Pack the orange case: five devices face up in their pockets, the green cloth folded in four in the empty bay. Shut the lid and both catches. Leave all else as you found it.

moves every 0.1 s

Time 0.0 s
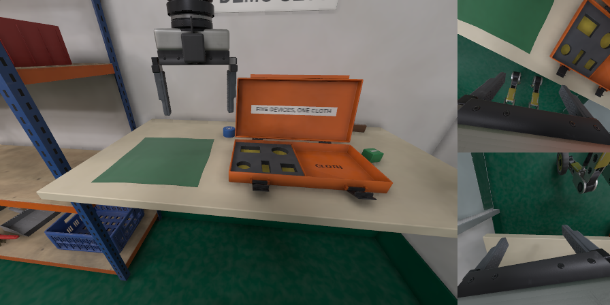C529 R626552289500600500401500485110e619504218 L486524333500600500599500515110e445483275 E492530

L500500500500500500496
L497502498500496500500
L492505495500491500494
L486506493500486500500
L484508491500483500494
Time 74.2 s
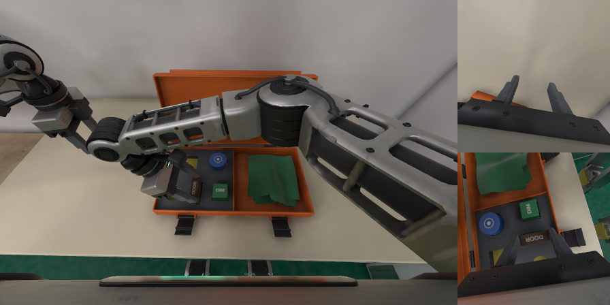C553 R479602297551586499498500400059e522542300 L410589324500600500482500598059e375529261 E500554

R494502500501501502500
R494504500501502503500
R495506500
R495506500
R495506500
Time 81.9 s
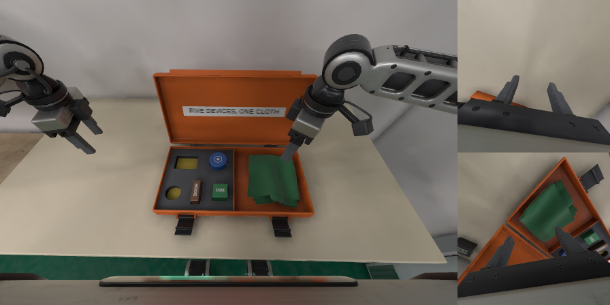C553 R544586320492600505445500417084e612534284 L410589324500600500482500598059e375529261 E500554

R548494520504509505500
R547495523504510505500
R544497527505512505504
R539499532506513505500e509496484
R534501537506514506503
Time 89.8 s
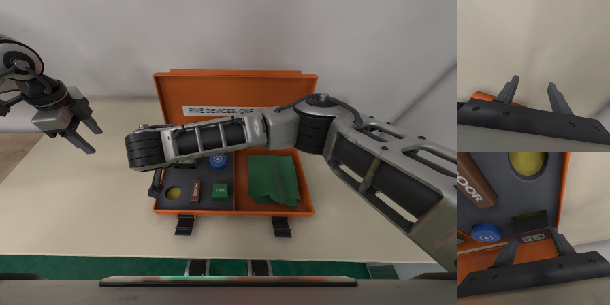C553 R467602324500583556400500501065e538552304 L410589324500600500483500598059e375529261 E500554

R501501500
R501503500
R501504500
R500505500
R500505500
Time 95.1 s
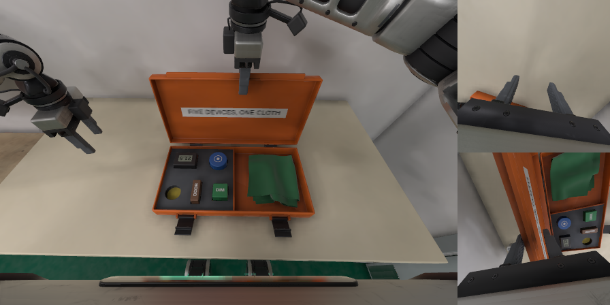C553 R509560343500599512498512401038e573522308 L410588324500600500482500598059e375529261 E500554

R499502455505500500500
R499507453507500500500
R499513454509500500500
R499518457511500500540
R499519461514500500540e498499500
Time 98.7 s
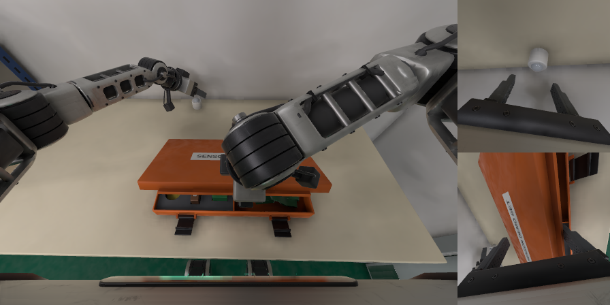C553 R508584299500591542498542409104e573529308 L468600398537571560414501552073e417548301 E500554

hold
hold
hold
L499510499500500500488
L499519498500500500479
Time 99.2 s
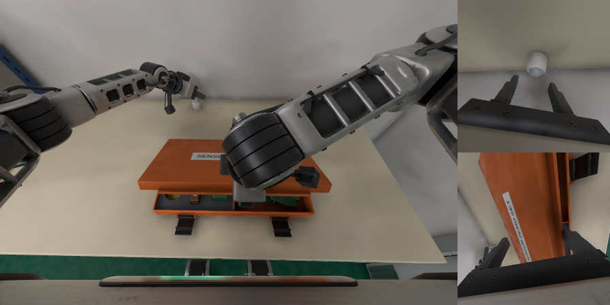C553 R508584299500591542498542409104e573529308 L468603399537571561414500552061e418549301 E500554

L500520498
L500514500
L500508500
hold
hold
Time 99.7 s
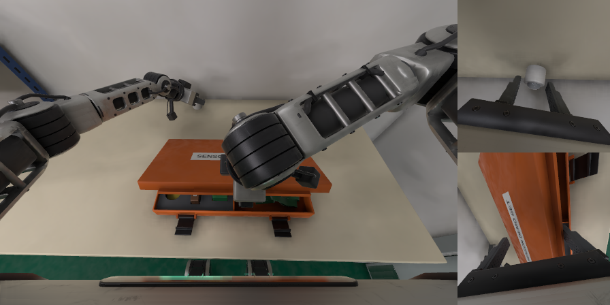C553 R508584299500591542498542409104e573529308 L468610398537571561414500552052e420553301 E500554

L500500500500500500476
hold
hold
hold
L500499500
L500493500
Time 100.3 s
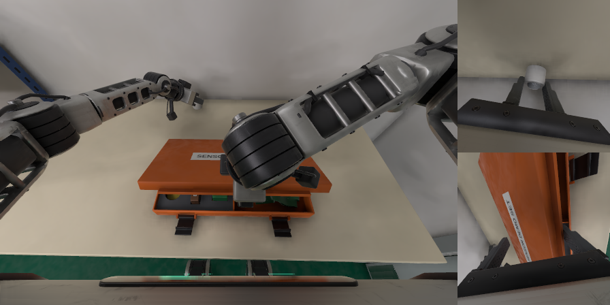C553 R508584299500591542498542409105e573529308 L468610398537571561414500552038e420553301 E500554

L500486501e495489502
L500483501
L500483500
L500490500
L500497500
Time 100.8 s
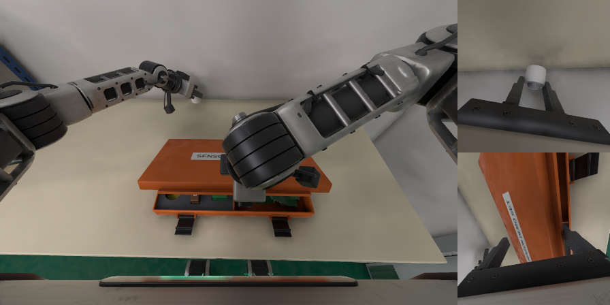C553 R508584299500591542498542409104e573529308 L468602398537571561414500552038e417548302 E500554

hold
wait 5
R500487508 L496493492500502500500
R500474516 L491487481500505500500
R500467523 L483488468500509500500
R500466528500500500494 L479495458500512500500
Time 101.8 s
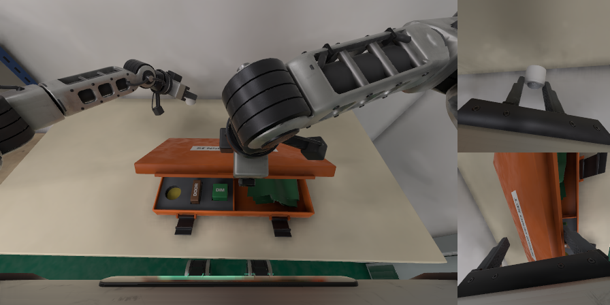C553 R508573306500591541498541409103e576524307 L463598388542571557419500559038e407546297 E500554

R500466533499500500500 L476498453500513500500
R501468535497500500486 L477498452499513500500
R501474537494500500500 L477498452499513500500
R501481540492500500488 L477498453499513500500
R501488541489501500500 L477498454500513499500
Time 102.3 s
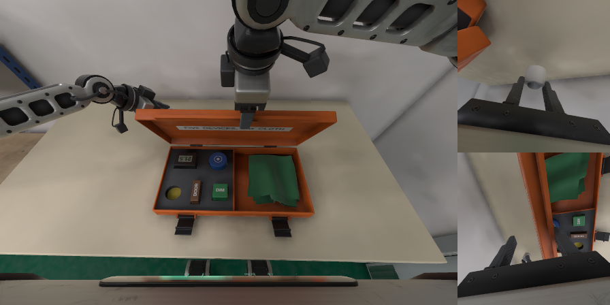C553 R509559325501595531498531405074e580518305 L450597362554571546435500576038e386544278 E500554

R500494540488500500493 L478498455500512499500
R500499538489500501500 L480498454500512500500
R501501535491500501500 L484497453499512500500
R501503530494500500500 L492497452499512500500
R500504525497500500500 L501497451500512500500
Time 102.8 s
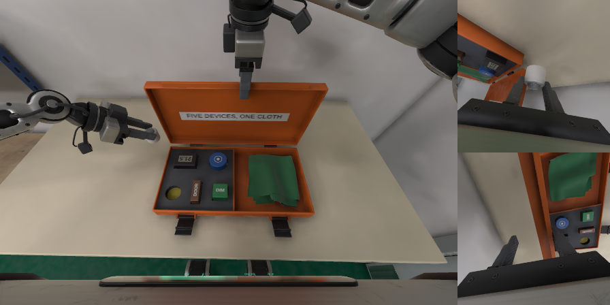C553 R509559344500599513498513401067e574519307 L442595337562571533453500588038e375540259 E500554

R500504523499500500500e490498502 L512498452500510500500
R501504522499500500497 L520497455499509499500
R500503519499500500500 L525497457499508499500
R500503517499500500500 L527497458500508500500
R500502510 L528497458500507500500
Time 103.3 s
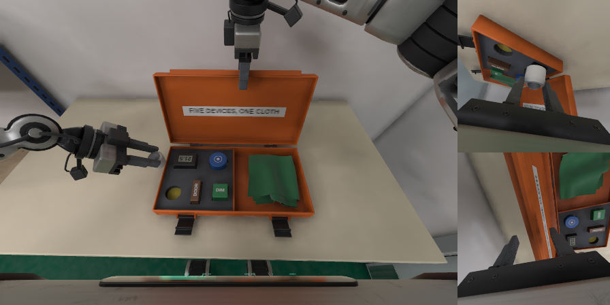C553 R509560354500599510498510401064e568519308 L453594315566571524466500594038e372535249 E500554

L527498459500507500500
L524501463500507500500
L520505469499506500500
L513512481
L506517493
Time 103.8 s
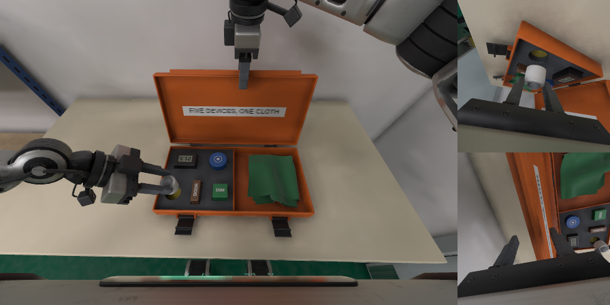C553 R509560355500599510498510401064e567519308 L464597298568571517476500597038e372536247 E500554

L501517499
L499513500
L499507500
L500502500
L500500500
hold
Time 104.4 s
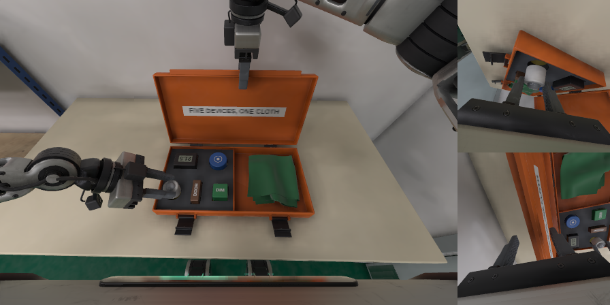C553 R509560354500599510498510401064e568519308 L464601298568571517476500597038e372538248 E500554

hold
L500501500
L499503501
L499505501
L499505500
L500505499
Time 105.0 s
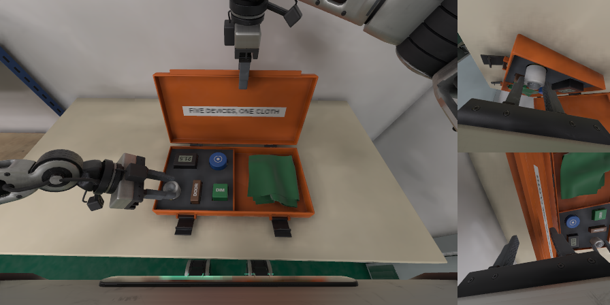C553 R509560354500599510498510401064e568519308 L464603298568571517476500597038e372538248 E500554

L500505500
L500506500e500498504
L501508500e501500505
L501506500
L501505500
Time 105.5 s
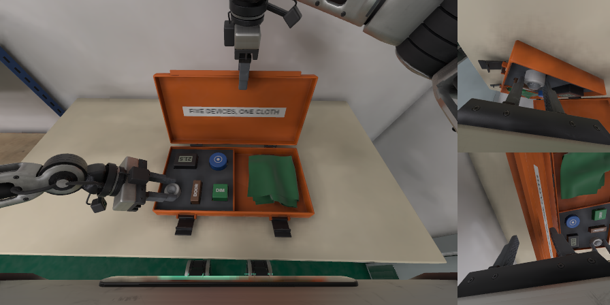C553 R509561355500599510498510401064e568519308 L464607298568571517476500597038e373539250 E500554

L501504500500500499510
L501502500500500499507
hold
hold
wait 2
R499500487500500500493 L499486500
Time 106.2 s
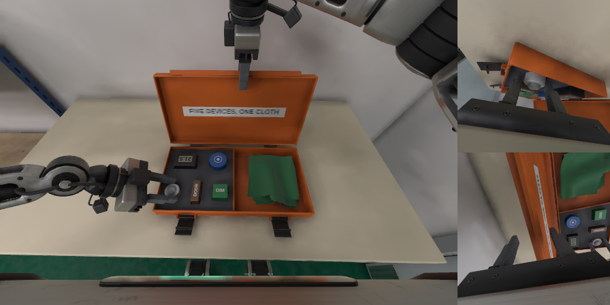C553 R509561354500599510498510401064e568519308 L464608298569570517476500597045e373540250 E500554

R499499474500500500475 L498474500500500501497
R499499465501500500500 L492477501500496503500
R499502460502500500500 L484488502499491505496
R499505456503500500500 L476499503497487507500
R499505454505500500500e517499495 L472506503496485508496
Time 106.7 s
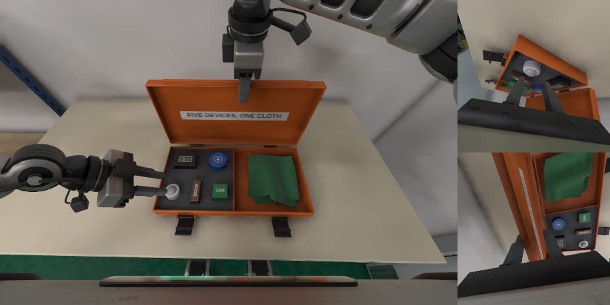C553 R509561336500599515498515401039e576521307 L457599299561576523464500593038e371533243 E500554

R499508454508500500500 L471508503496485508500
R499512455511500499540 L470508502496485508495
R499516460514500499540 L470507501495484509500
R500519465515500500540 L470504500495484508494
R500526465511500500526 L469501499495484507500
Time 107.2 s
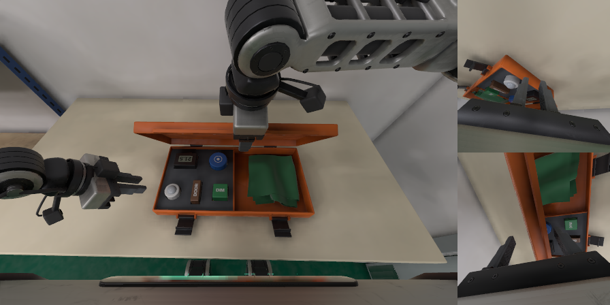C553 R508567315501594535498535406079e579521306 L443603299543585531441500581023e370528237 E500554

R499533464506500500500 L469498498494485507495
R499539467 L473495498494485506500
R499543472 L477493498493484506496
R500544478 L482495497493484506500
R500542483 L486496498493484505497
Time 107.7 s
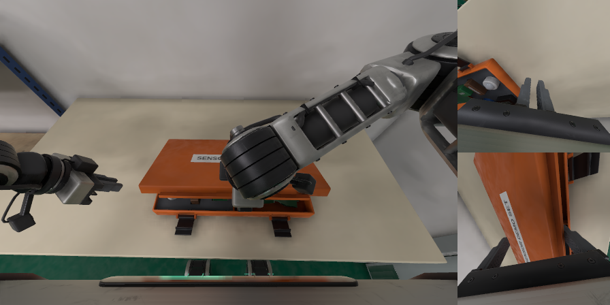C553 R508589297501591542498542409105e571533308 L427600298521593530418500557014e370524232 E500554

R500535488e491520499 L489497498492485505500
R500526492e494514499 L491498498491485505500
R500516496e497508499 L493499498491485504500
R500510499 L494499498491485503497
R500506500 L495499498491485503500
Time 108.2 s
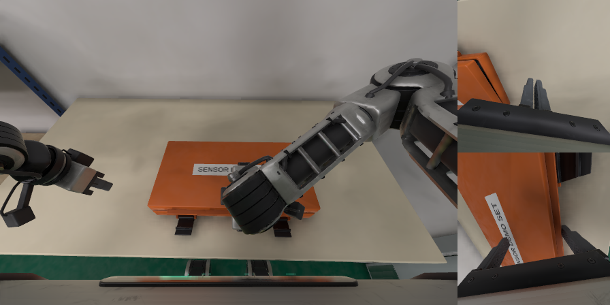C553 R508602293501591542498542409105e568540308 L423599297508598520406500534005e370527237 E500554

R500504500 L496500498491485503495
R500503500 L497500498490485502500
R500503500 L497500498490485501500
R500503500 L498500498493488501500
R500503500 L499500499495492501500
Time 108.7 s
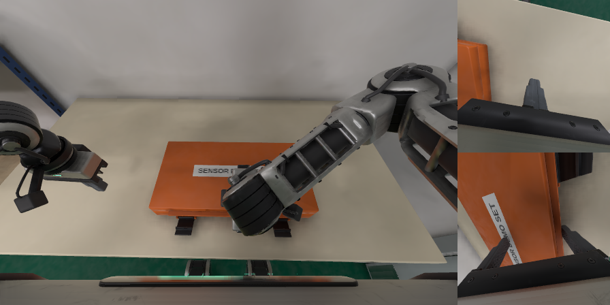C553 R508605293501591542498542409105e568542307 L421599296500600503400500505000e371531244 E500554

R500503500
R500503500 L500500500
R500502499
hold
hold
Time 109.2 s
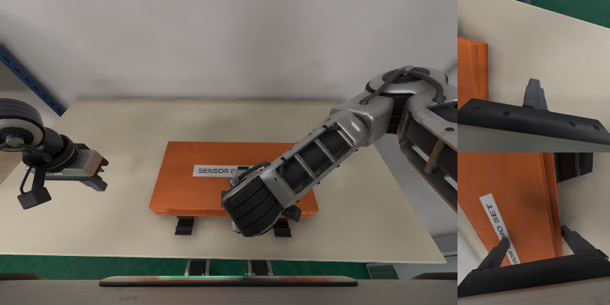C553 R508606293501591542498542409105e568542307 L421599296500600500400500502000e371532245 E500554

hold
B495500500
B483500500
B468500500
B457500500
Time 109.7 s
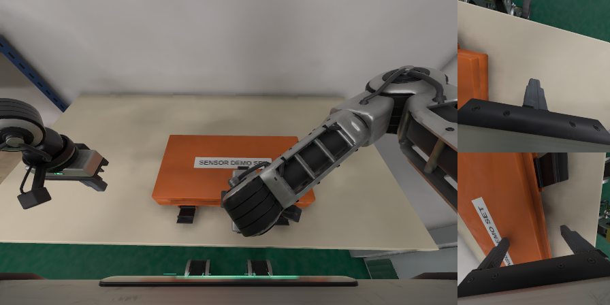C554 R508606293501591542498542409105e568542309 L421599296500600500400500502000e371532247 E500554

B457500500
B466500500
B483500500
R500501502
hold
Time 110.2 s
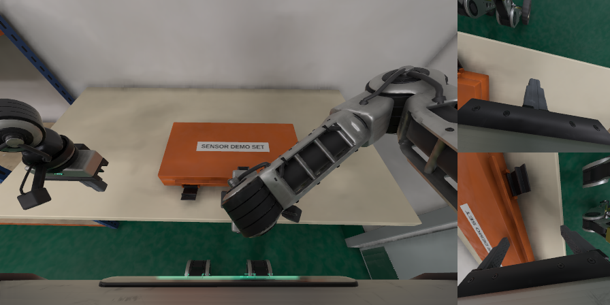C553 R508606293501591542498542409105e568543308 L421599296500600501400500502000e371532245 E500554

hold
hold
hold
hold
R500489500 L515500497
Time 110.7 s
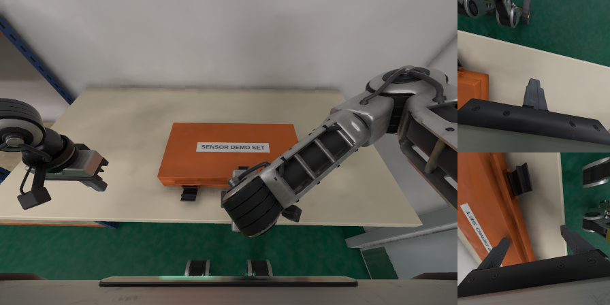C553 R508605293501591542498542409105e568542307 L421599296500600500400500502000e371532245 E500554

R502480499499500500500 L532500494
R512485497494500500500 L544500493
R523494494489500500466 L549501492
R531498492485500500500 L552501491
R534499490483500500460 L552500491
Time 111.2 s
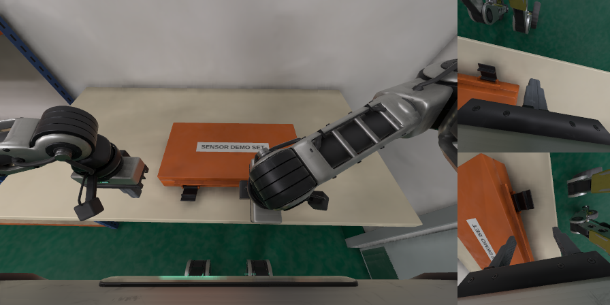C553 R519600290501597525498525403065e582538304 L447599291500600500400500502000e377543263 E500554

R534500489482500500460 L552500491e535525550
R533502490483500500460 L552501491
R526513492487500501464 L549504492
R518526494491500501500 L543509493
R510531497495500500500 L526515495
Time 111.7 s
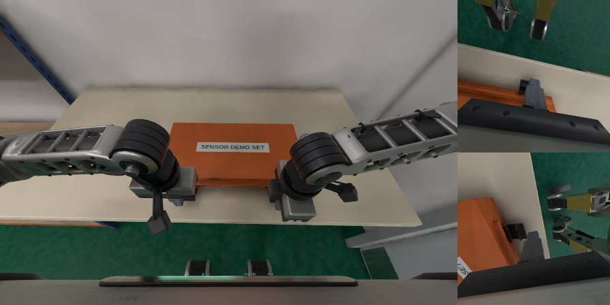C553 R532605286499600502498502400000e603538292 L470601287499600500400499502000e399557287 E500554

R504528501 L509521498
R500517505 L501526500
R499505508 L500526501
R500494509 L500517505
R500486508 L500505508
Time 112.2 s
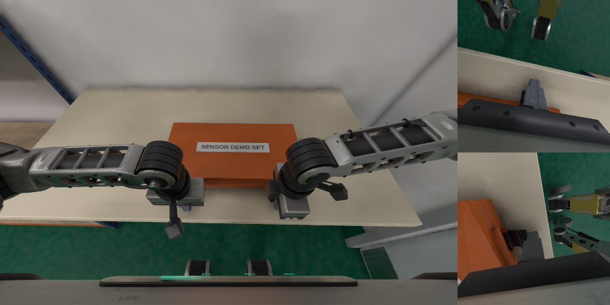C553 R533611289500600500499500400000e603541291 L473613288500600500400500502000e401562285 E500554

R500484510 L500494509
R500487513e501488502 L500486509
R500491515e501489502 L500485511
R500493516 L500487514
R501496516 L500491516
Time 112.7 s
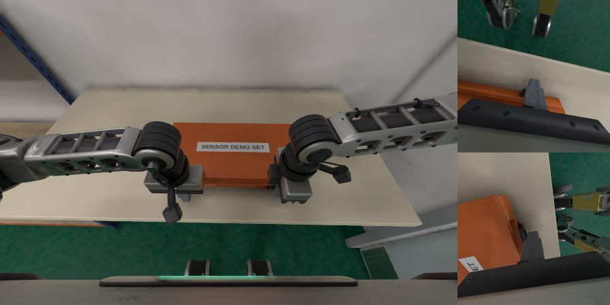C553 R533605295500600500498500400000e604536292 L473607293500600500400500502000e401559287 E500554

R501498511 L500493516
R500498506 L500495513
R500497501 L500497510
R500490495 L500498506
R502481490 L500498501
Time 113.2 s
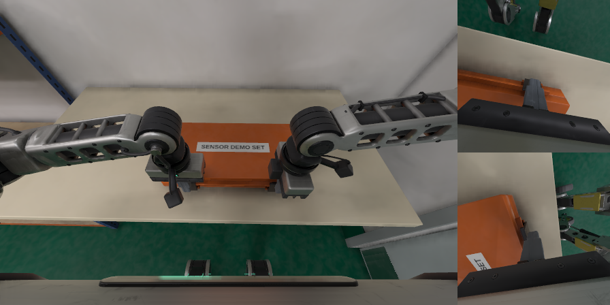C553 R533603296500600500498500400000e604534292 L473605298500600500400500502000e402557289 E500554

R507473495 L499490495
R513468503499500500540 L497481491
R515466507499500500540 L492473495e493484502
R515467508500500500540 L488468503500500500540e489477502
R512474507500500499519 L485466508499500500540e487470501
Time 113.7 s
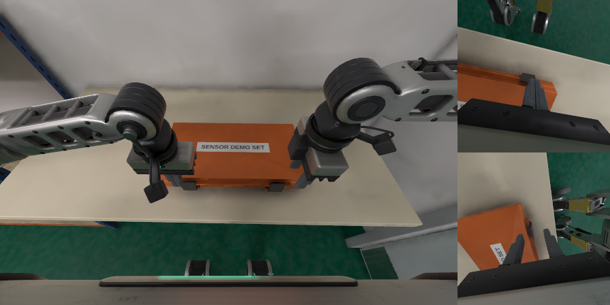C553 R540585297499600500498500400050e611526286 L469592297500600501400500502016e399551289 E500554

R509483505 L485467509499500500540e487470499
R505491503 L488474508500500500519
L492482505
L496491503
hold
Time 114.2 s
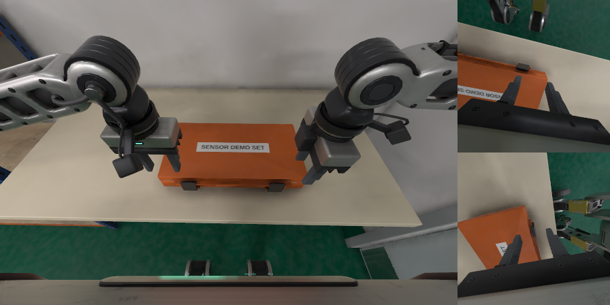C553 R542582298500600500498500400050e612523284 L464582300500600500400500502050e394541289 E500554

hold
hold
hold
hold
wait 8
L499500500
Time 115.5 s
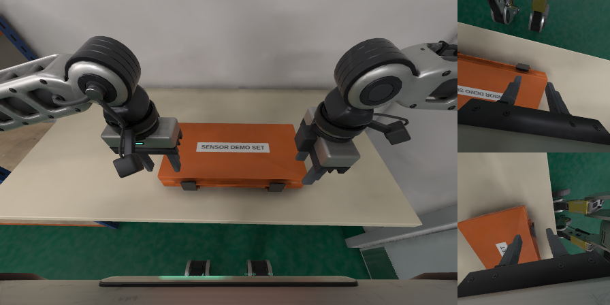C553 R542582298500600500498500400050e612523284 L464582300500600500400500502050e395541289 E500554

done
